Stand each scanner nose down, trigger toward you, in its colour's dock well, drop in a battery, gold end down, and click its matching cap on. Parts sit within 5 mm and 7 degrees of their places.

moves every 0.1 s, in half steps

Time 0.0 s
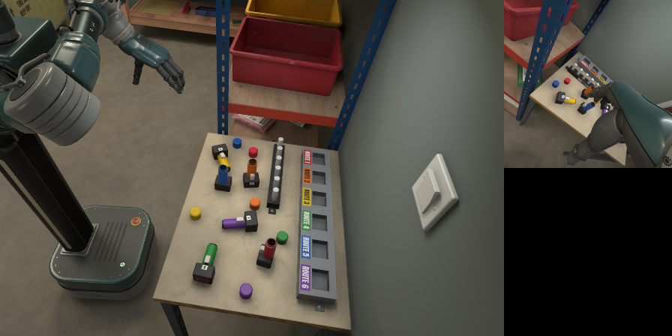C549 R449621429500600500600500496096t515488623i521606624m504606625r487607622l472604602e432577347

R498500502
R498496502
R498488502e500490498
R498474502e500474498
R498462504e500462498
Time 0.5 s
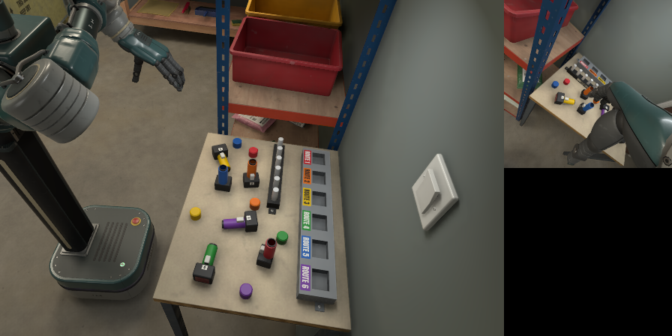C549 R449618429500600500600500496096t515488623i521606624m504606625r487607622l472604602e431575347

R496452504e498458498
R496448502e498458498
R498450502e498458498
R498456502e500460498
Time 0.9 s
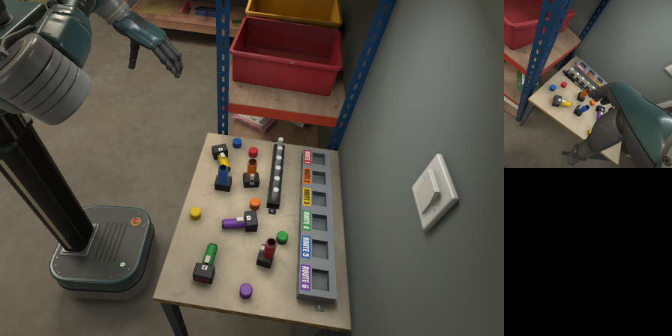C549 R449608429500600500600500496096t515488623i521606624m504606625r487607622l472604602e431565347

R498458502e500460498
R498458502e500458498
R498454504e500456498
R498454504e500456498
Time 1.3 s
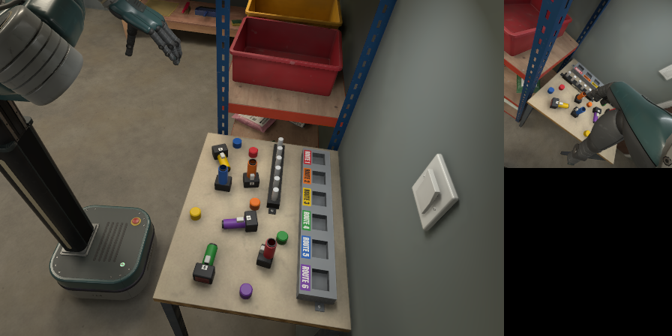C549 R449599429500600500600500496096t515488623i521606624m504606625r487607622l472604602e431556347

R498454502e500458498
R498454502e500458498
R496458502e500458498
R496456504e500456498
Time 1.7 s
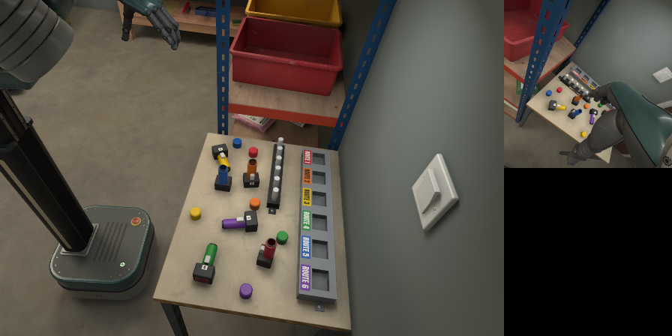C549 R449589429500600500600500496096t515488623i521606624m504606625r487607622l472604602e431547347

R498456504e500456498
R498456502e500458498
R498464502e502462498
R498474502e502470498
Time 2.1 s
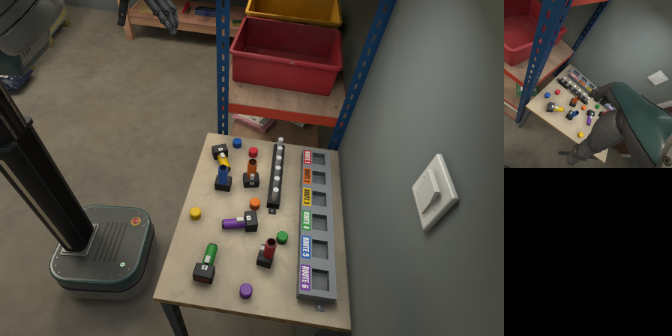C549 R449581429500600500600500496096t515488623i521606624m504606625r487607622l472604602e431538347

hold
hold
hold
hold
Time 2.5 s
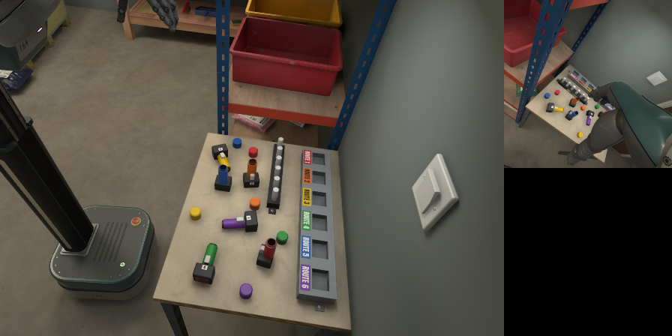C549 R449580429500600500600500496096t515488623i521606624m504606625r487607622l472604602e432536347

hold
hold
B505500500
B514499500
B525498500
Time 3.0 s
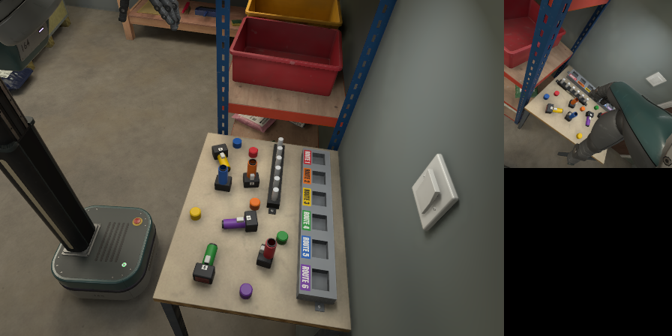C549 R452579428501600500600499496096t515488623i521606624m504606625r487607622l472604602e434536347

B534498500
B542498501
B548497501
B550497501
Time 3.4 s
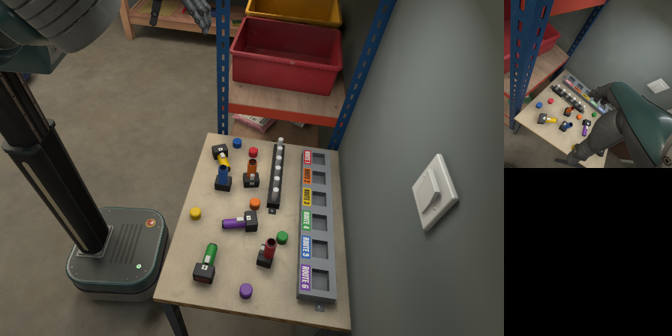C549 R470579427500600500600500496096t515488623i521606624m504606625r487607622l472604602e450536346

B549497500
R494498502 B546497500
B541497500
B533498500
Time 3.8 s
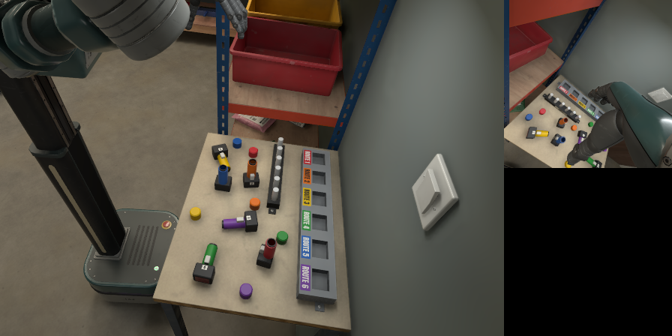C549 R489579425500600500600500496096t515488623i521606624m504606625r487607622l472604602e469536344

B524499500
B514499500
hold
hold
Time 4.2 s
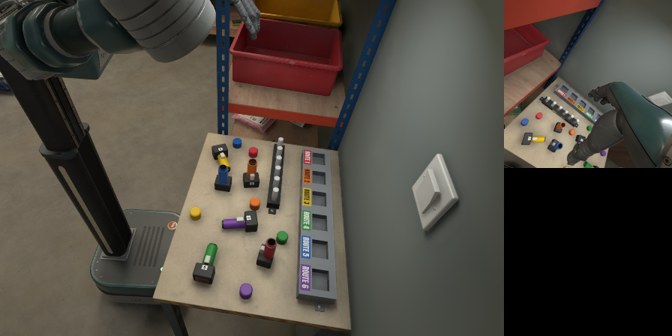C549 R494579424500600500600500496096t515488623i521606624m504606625r487607622l472604602e476536343

hold
hold
hold
hold
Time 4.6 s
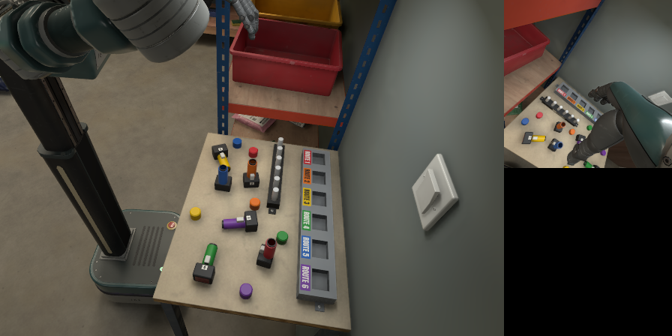C549 R494579424500600500600500496096t515488623i521606624m504606625r487607622l472604602e476536343

hold
hold
hold
Rm500499500
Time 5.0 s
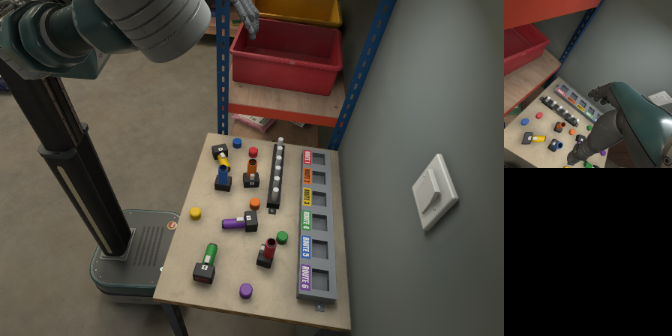C549 R494579424500600500600500496096t515488623i521606624m504606625r487607622l472604602e476536343

Ri498500500m500488501r500494501l500499500
Ri496500500m500457488r500467498l502482507
Ri495500500m502442464r502438474l505451500
Rm502456454r502444453l507437475
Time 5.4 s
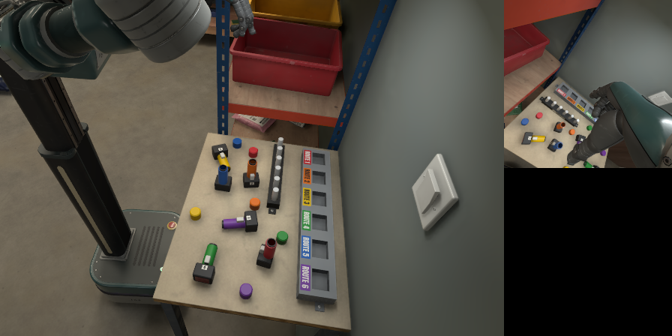C549 R494579424500600500600500496076t515488623i517605624m505554603r487556609l474569608e476536343

Ri498500500m502480465r503469452l505456455
Rl503483458
Rm500498493l500499479
Rm500499495l501500496
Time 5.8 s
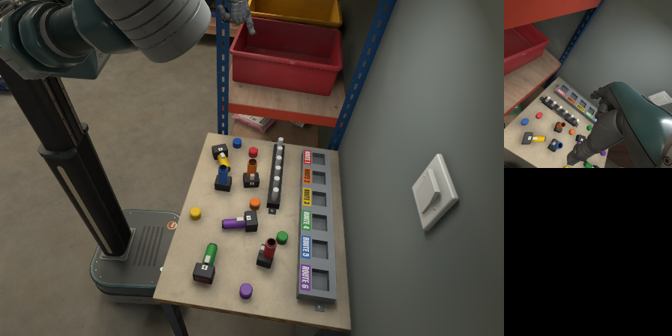C549 R494579424500600500600500496072t515488623i516605624m506544577r490540570l478538562e476536343

R504502494498500502500t500505501i500495501r500500496l501501498
R516504478494498506500t500510501i500490501
R530514458490496510500t500512501i500489501
R542532440484496512500t500512500l500500499
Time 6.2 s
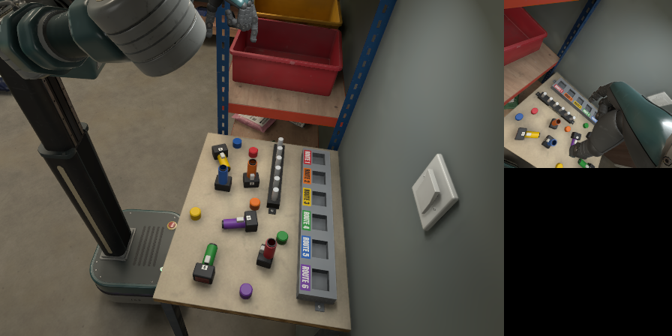C549 R498581418495600495600505498055t515499624i516595625m506543574r490540567l479539560e475538339

R546552432482496514500t500506500i500494500
R542568430480496514500t500503500r500500499
R534580432480494512500t500515500i500483500m500500498r500501498l500500498
R524586432478494510500t499502500i499498500m501500500r500500499l501500500e486540464
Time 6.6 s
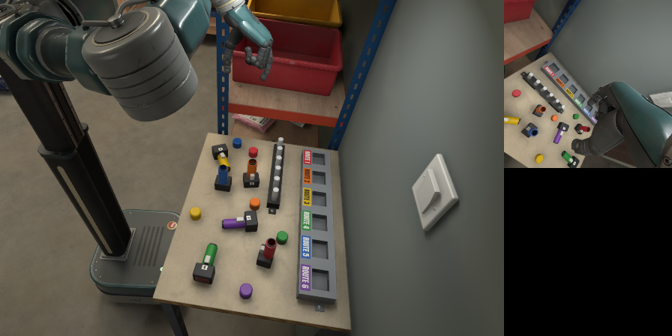C549 R506596402486597481599515500038t515510625i516583625m506543573r490540566l479539559e473548331

R514588430478496508500t500499500m500500501l500500501
R504588430478496506500l500500501
R498588430478496504500
R494588430478498504500
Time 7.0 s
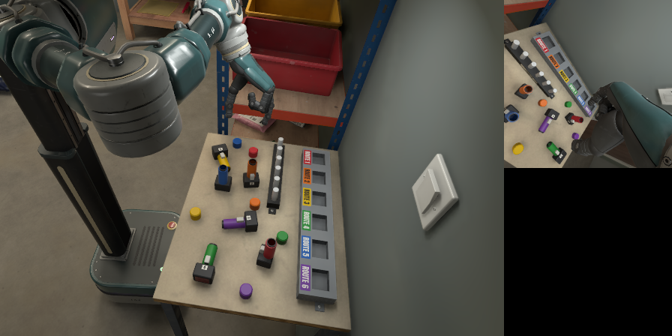C549 R508614386482592466598519500046t515505624i515588625m506543575r490540566l478539560e470556324

R488588430478498502500e478536468
R482588428478500500500e476534470
R478586428478500500500e476536472
R474588430478500498500e476540474
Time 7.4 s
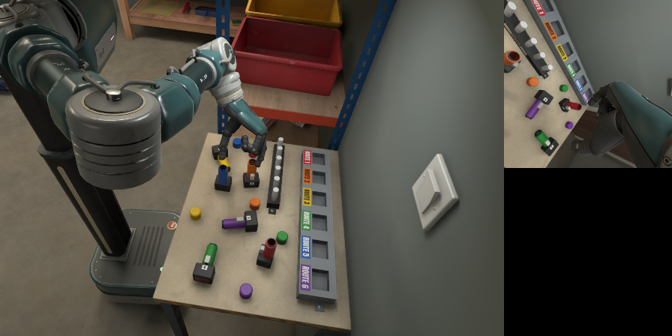C549 R504633370481586452598520497046t515505624i515588625m506543575r490540566l478539560e466564319

R470586430478502496500e476542476
R466586430478502496500e476542478
R464584430478504494500
R462584430478504492500
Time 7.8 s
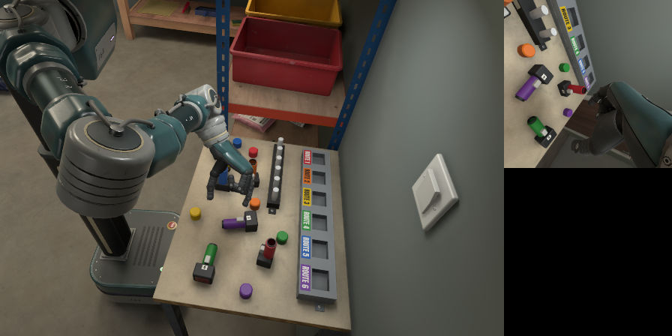C549 R498651355482578440598516492046t515505624i515588625m506543575r490540566l478539560e461572314

R462582430478506492500
R460584432478506492500
R460584432478508490500e476562494
R460584434478510488500e468572492
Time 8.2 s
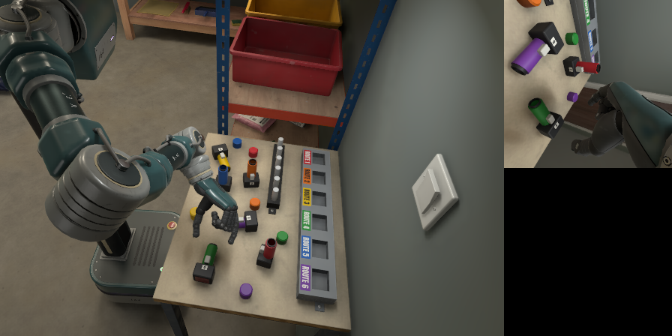C549 R490668340483568429598508485046t515505624i515588625m506543575r490540566l478539560e457583312

R464576442480510488500e476562498
R472562454482506490500e484548502
R484542470488504492500e488534502
R492520488e490520500
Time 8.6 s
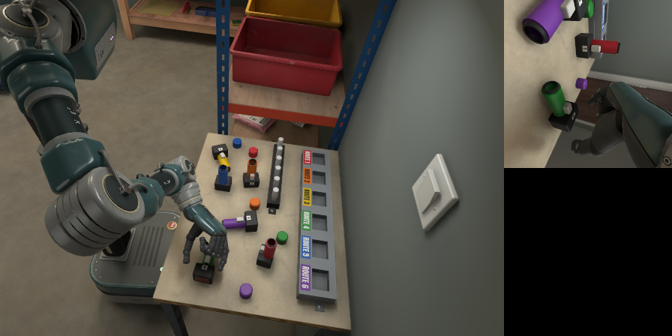C549 R485679330484561423598500480046t515505624i515588625m506543575r490540566l478539560e453594312

hold
hold
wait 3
R496498504
hold
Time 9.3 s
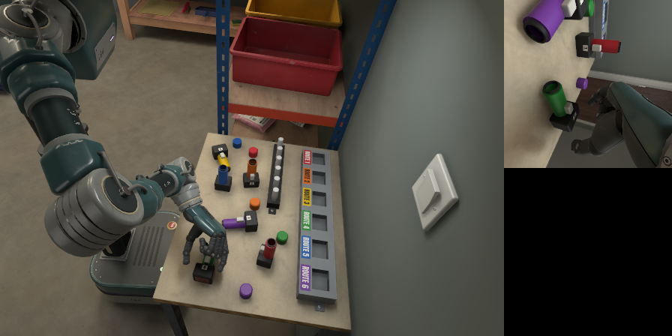C549 R485679331484562423598500480046t515505624i515588625m506543575r490540566l478539560e453595312

hold
hold
R500508500t499505500i500494500
R502518500
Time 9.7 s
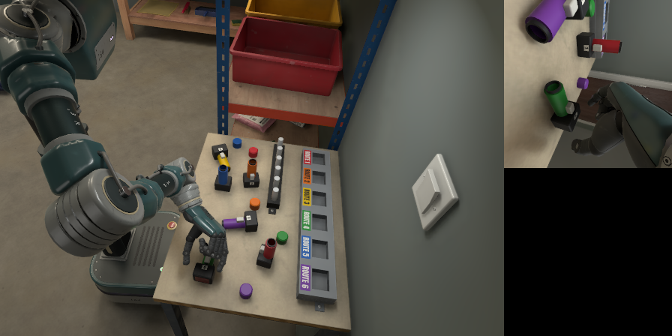C549 R485680330484562423598500480042t515507624i515585625m506543575r490540566l478539560e453595312

R504528500t500504500i500494500
R502534500t500504500i500495500
R500532500i500495500
R498524502t500504500i500495500
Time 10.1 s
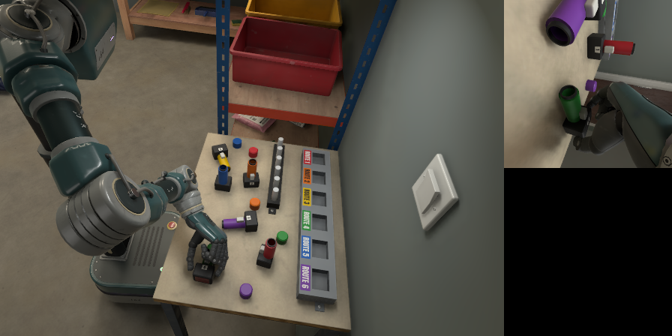C549 R486687330484561423598500480035t515511624i515579625m506543575r490540566l478539560e454599315

R498512502t500503500i500495500
R498504502t500504500i500495500
Rt500504500i500495500
Rt501500500i500499500
Rt501510499i501490499m500500498r500501499l501500499
Rt502521496i503480495m500500497r500500497l501500497
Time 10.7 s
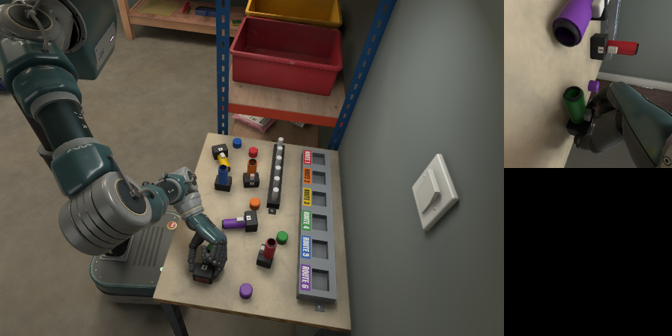C549 R486688330484562423598500480029t515515624i515574625m506543573r490540565l479539559e454600315

R498494502t503529493i504472492m500500497
R498488502500502500500m500500497r500500497
R500474502502504498500t502530493i503471491m500500497r500500497l501500498e498482492
R502462502504506494500m500500497l501501498
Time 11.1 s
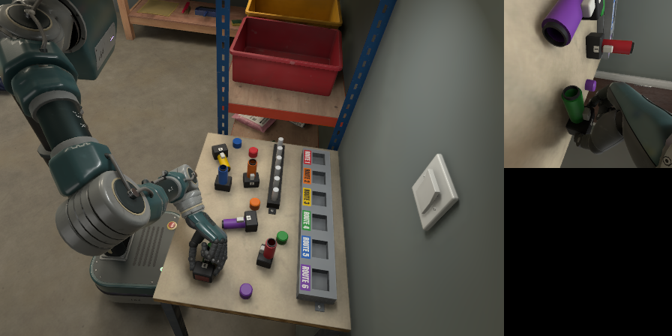C549 R486685330483563424598499478027t515516624i516573625m506543569r490540562l479539556e454599315

R506446504508510488500m500500497r500500497l500501498
R512436508512514482500m501500497r500501497l500500498
R518432508514518476500
R522434510516522474500m500500497r500501497l500501498
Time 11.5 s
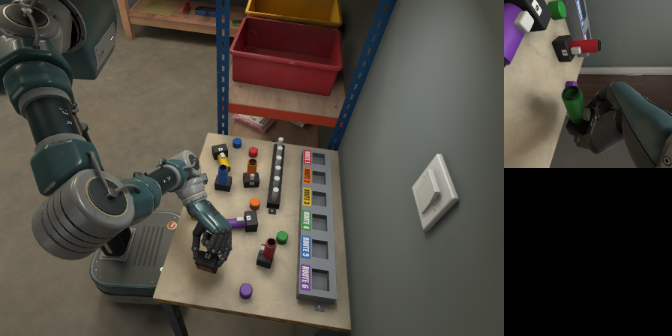C549 R489673332485571432594488467027t515516624i515573625m507543566r490540559l479540553e450593310

R528438514518524474500e492474488
R534440516518522474500e496476492
R540446518518522472500m500501498r500501499l500501498e502480496
R542452520518522472500
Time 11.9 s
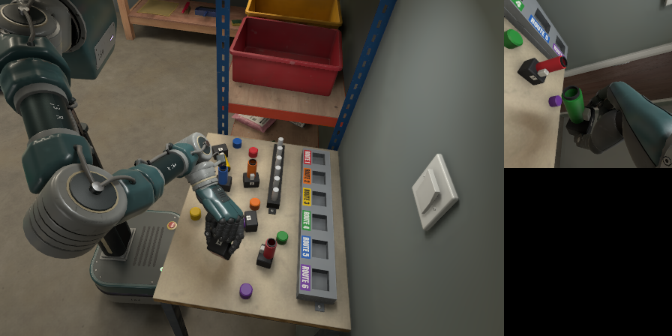C549 R497662335490582444584477450028t515516624i515573625m506544563r490541557l478541551e449588309

R548462524518524474500
R552468526518524474500m500501500r500502499
R554476528518522472500
R556484528518522472500
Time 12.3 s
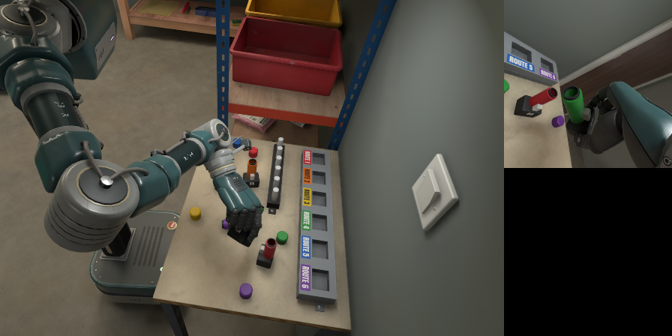C549 R508656340498590457569470434028t515516624i515573625m506545563r490543556l478542550e453589311

R556492528520522472500
R556498528520522472500e526514522
R556504528518522472500e530514526
R556508528518522472500e530516528
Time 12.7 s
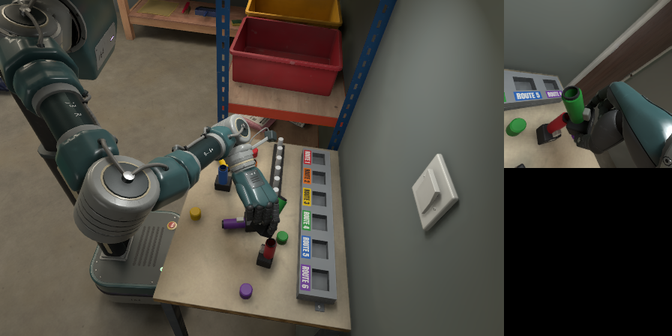C549 R521657346510594469551468420028t515516624i515573625m506545563r490543556l478542550e459592316

R556512528518522474500
R554514528518522474500
R554518528518522472500
R552520528520522472500
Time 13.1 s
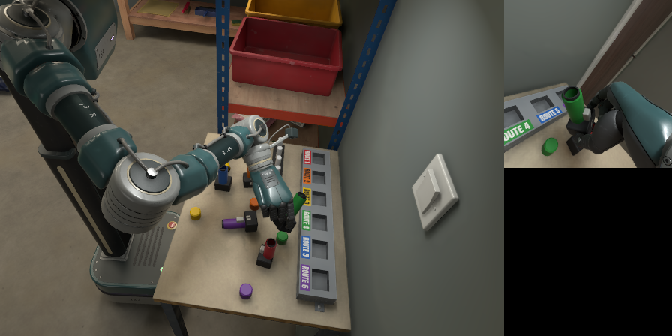C549 R533661352524595478531471409028t515516624i515573625m506545563r490543556l478542550e465597323

R552524528520522472500
R552524528518522472500
R550528528518522472500e522528540
R550528528518522472500e522526542
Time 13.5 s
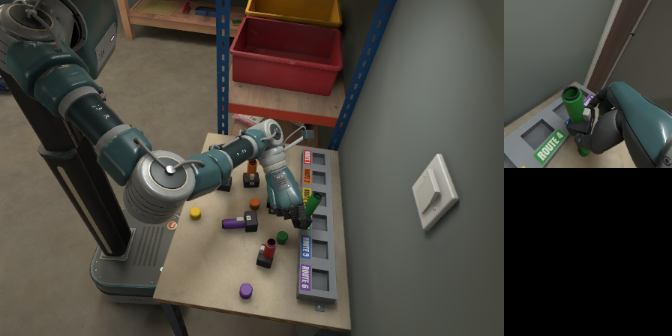C549 R545666357540591486511480403028t515516624i515573625m506545563r490543556l478542550e469604330

R548530526518522472500e520528544
R548530526518522474500
R544532526518522474500
R542530526518520474500
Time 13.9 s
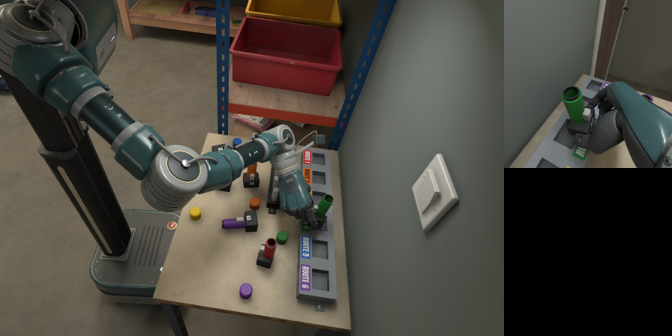C549 R556673362554583490493493401028t515516624i515573625m506545563r490543556l478542550e473610340

R532524520514516480500
R524516514510510486500
R510508508504504492500
R502502504502502496500
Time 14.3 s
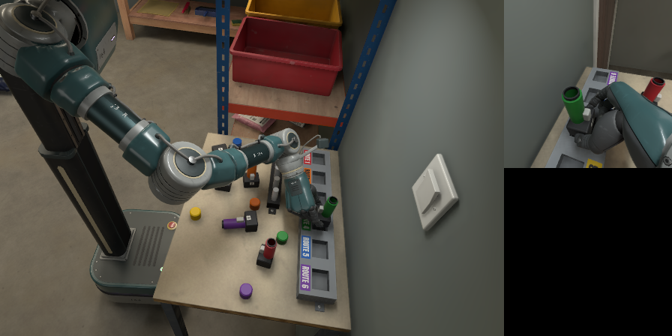C549 R561676365561579491486500401028t515516624i515573625m506545563r490543556l478542550e474614346

hold
hold
R496502502498500498500e492512504
R496508500498500496500e488520504
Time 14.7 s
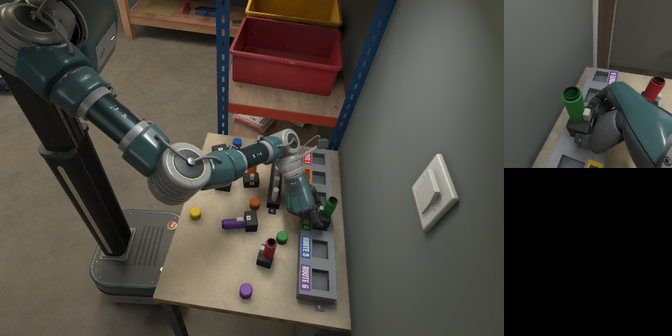C549 R561677365561578491485500401028t515516624i515573625m506545563r490543556l478542550e474615347

R494516500498500494500e488522506
R496518500e490520508
R496518502e490520510
R498514502e492516510
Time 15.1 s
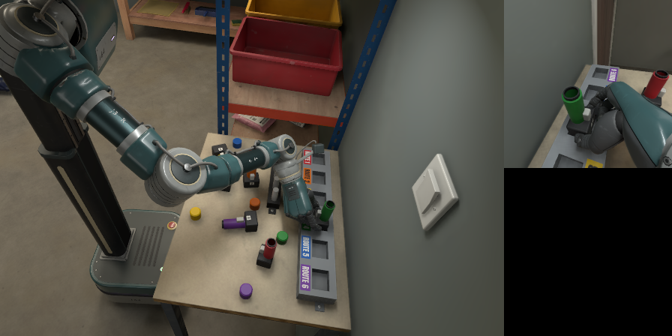C549 R561681364563577490486499401028t515516624i515573625m506545563r490543556l478542550e472619348

R498506502
hold
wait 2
R498502502t501523496i503478495
R498504502t500508499i501492499e494510506
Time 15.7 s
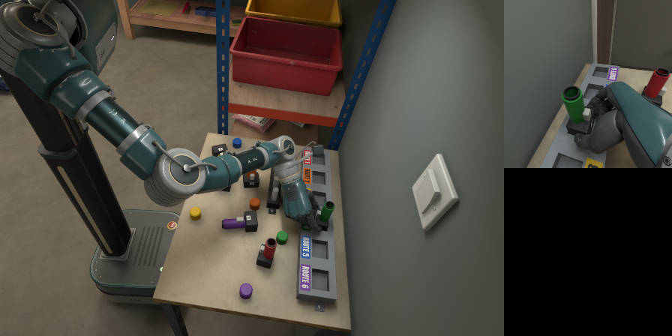C549 R561681364563577490486500401028t515516624i515573625m506545563r490543556l478542550e471620349

Rt500499500i500501500
R498504502500500500500t500498500i500501500
Rt500498500i500501500
R498502502t499498500i500502500
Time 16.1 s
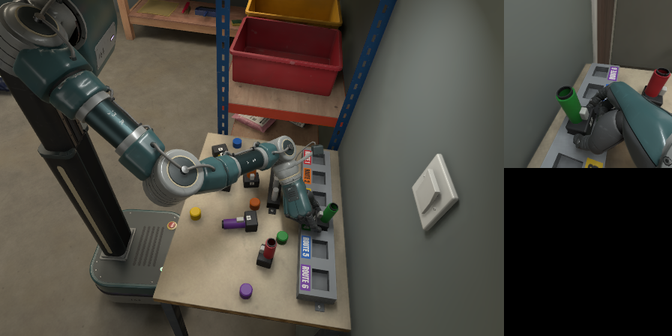C549 R561682364564577491486500401032t516514624i515575625m506545563r490543556l478542550e470621349

Rt499495500i499506500m500499502r500499501l500499501
R498498502t499490500i500514500m500499505r500499502l501497503e494508502
R496488502498498500500t499488499i500516499m500498507r500498506l500499504
R494478502496496500500t499492500i500514499m500499507r500499504l500499503
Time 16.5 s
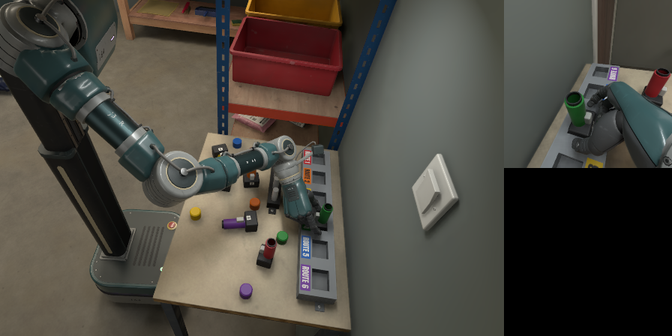C549 R560681364563577491486499401045t515505624i515588625m506544568r490542558l478540553e469622349

R492468500490492500500t500498500i500504500m500500506r500499507l501500506
R488468502484486500500t500502500i500498500r500499505
R484474504478478500500i500495501
R480482504474474500500t500502500m500500501
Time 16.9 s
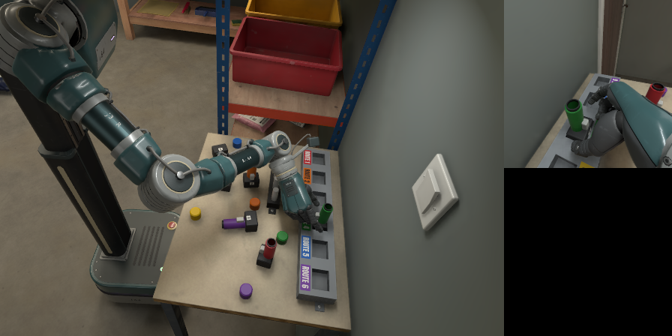C549 R559675364564576489496489401048t515504624i515590625m506544573r490540565l479539559e468620345

R478486504472472500500
R478486504470472500500r500500501
R478486502470472500500
R478486504472472500500e492484472
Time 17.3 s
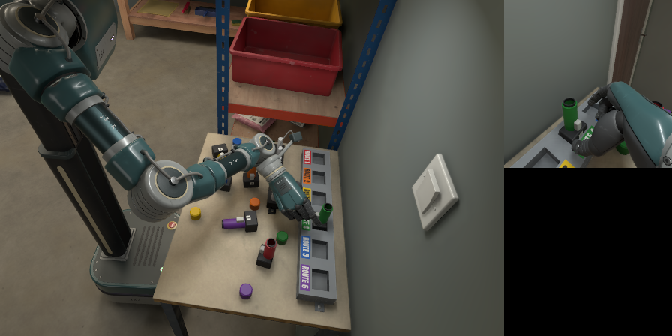C549 R554672365566574486515469406046t515505624i515589626m506543574r491540566l479540559e466619339

R478488502472472500500e492482472
R476488502472472500500e490484474
R476488504472472500500e488484472
R476488504472474498500e490484474
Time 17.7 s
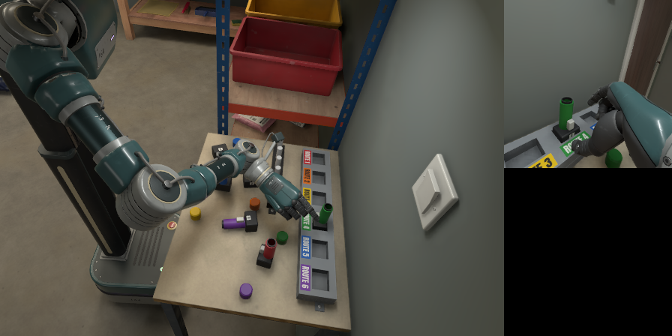C549 R550670365569571485533451419046t515505624i515589626m506543574r491540566l479540559e463615333

R476490502470474498500
R476492502470472500500
R476490502472472500500
R476490502472472500500
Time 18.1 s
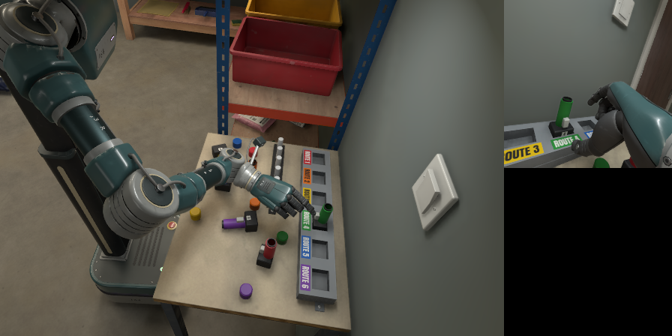C549 R546668365572568484547436439046t515505624i515589626m506543574r491540566l479540559e461612327

R476492502472472500500
R474494502472472500500
R474494504472472500500e488476476
R474492504472472500500e490474476
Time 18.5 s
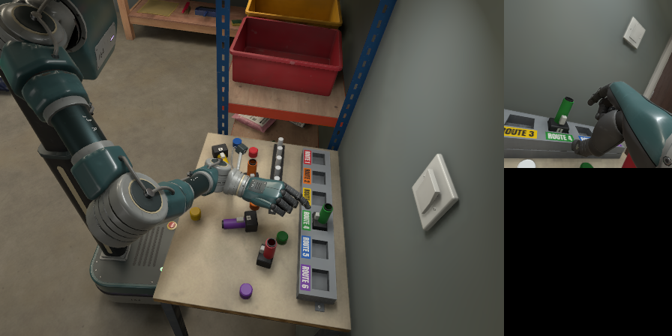C549 R541667365575565486557426464046t515505624i515589626m506543574r491540566l479540559e458608322

R476492502470472500500
R474494502470472500500
R474494502472472500500
R474496502472472500500
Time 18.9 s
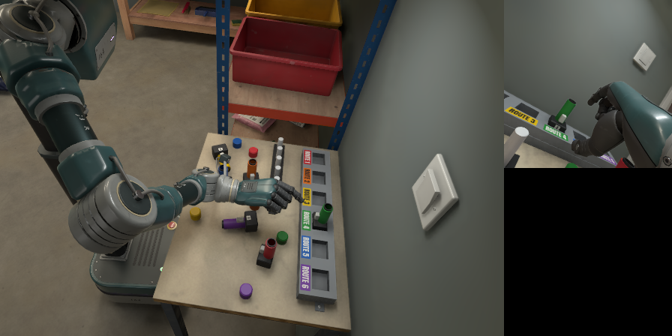C549 R536665365577562487562422491046t515505624i515589626m506543574r491540566l479540559e455603317

R474496502472472500500
R474498502472472500500
R474498502472474500500e486472480
R476498502472472500500e488470482
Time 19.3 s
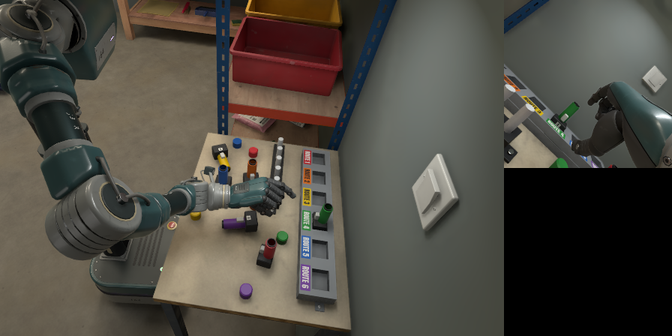C549 R531665365579560490561423519046t515505624i515589626m506543574r491540566l479540559e451598312

R476498502472472500500e480474480
R474500502472472500500e468484478
R474502502472472500500e466486478
R474504502472472500500
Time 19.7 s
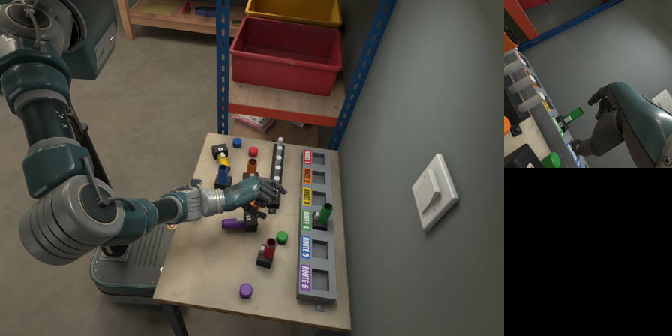C549 R526665366581559494555430546046t515505624i515589626m506543574r491540566l479540559e446594308

R476504502472472500500e470486482
R476506502472472500500e470484482
R476508502472472500500e476486486
R476508502470472500500e484484490
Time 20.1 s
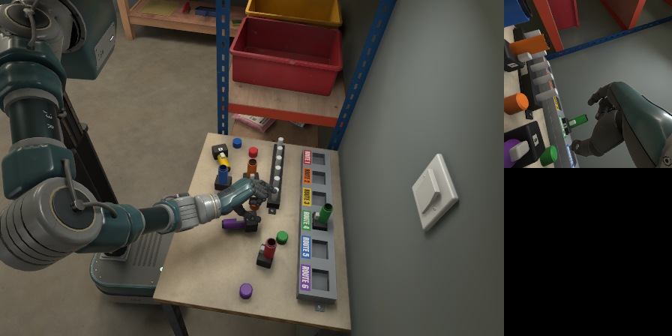C549 R521667366581558498543442569046t515505624i515589626m506543574r491540566l479540559e440591305

R478510502470472500500e484484490
R480510502474474502500e480488490
R488508502484484502500e484498494
R494502502
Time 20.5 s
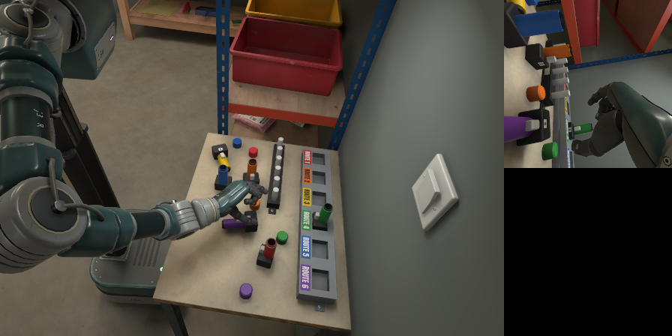C549 R518669366581559501531456585046t515505624i515589626m506543574r491540566l479540559e437589303

hold
hold
hold
hold
R492506502488488500500
